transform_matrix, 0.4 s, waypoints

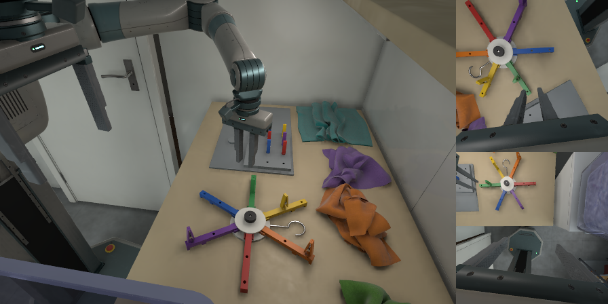R 411 -53 358, 0 0 -100, 0 -100 0, 128. L 605 287 104, 0 -1 -100, -97 23 0, 30. Base. Camera 753 -278 592, -27 74 -62, 95 32 -3
right matrix: 1.000 -0.001 -0.002 0.411 -0.001 -1.000 -0.001 -0.053 -0.002 0.001 -1.000 0.358; gripper: 0.128
left matrix: -0.232 -0.973 -0.003 0.605 -0.973 0.232 -0.008 0.287 0.008 0.001 -1.000 0.104; gripper: 0.030
base: 0.000 0.000 0.000

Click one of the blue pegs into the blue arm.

right matrix: 1.000 0.000 -0.001 0.412 0.000 -1.000 -0.001 -0.053 -0.001 0.001 -1.000 0.358
left matrix: 0.155 -0.988 0.005 0.648 -0.988 -0.155 -0.003 0.448 0.004 -0.004 -1.000 0.092
